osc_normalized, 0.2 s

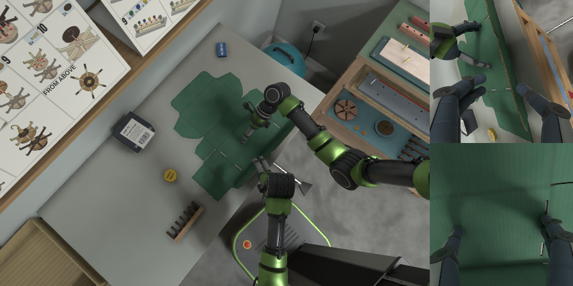R 522 -177 16, 2 0 -100, 11 -99 0, 126, tips 0 -76 145, 12 75 146, -12 75 146. L 388 -51 94, 62 -27 -74, -68 29 -67, 51, tips 0 35 145, 12 -34 146, -12 -34 146. Base. Camera 328 210 1159, 22 -18 -96, -66 -75 -1

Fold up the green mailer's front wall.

[0.000, 0.002, 0.001, 0.000, 0.000, 0.000, -0.88, 0.000, 0.006, -0.005, 0.000, 0.000, 0.000, 0.000, -0.007, 0.000, -0.002, 0.128, -0.083, -0.017, -0.037, -0.197, 0.18, 0.000, 0.000, 0.000, 0.000, 0.000, 0.000, 0.000, 0.000, 0.000, 0.000, 0.000, 0.000]
